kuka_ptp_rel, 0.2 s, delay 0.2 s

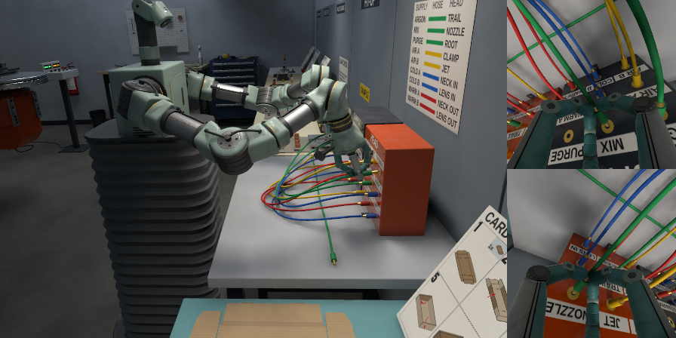R joints 69 36 -45 77 97 -116 -24, 663 -298 160, 35 9 -93, 0 100 9, 3, tips 0 -15 133, 2 4 132, -8 7 131. L joints 72 7 -51 72 88 -123 3, 664 39 158, 34 -8 -94, -5 99 -11, 3, tips 0 15 134, 2 -3 132, -8 -7 132. Torso joints 394. Camera 464 -1284 553, -8 93 -35, 100 7 -5

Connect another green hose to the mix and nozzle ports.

R: PTP_REL {A1 -0.35, A2 0.16, A3 0.41, A4 0.76, A5 -1.37, A6 1.12, A7 -0.32}
R: GRIP(0.0)
L: PTP_REL {A1 -0.30, A2 0.43, A3 -0.06, A4 1.46, A5 -1.78, A6 1.12, A7 -0.26}
L: GRIP(0.0)
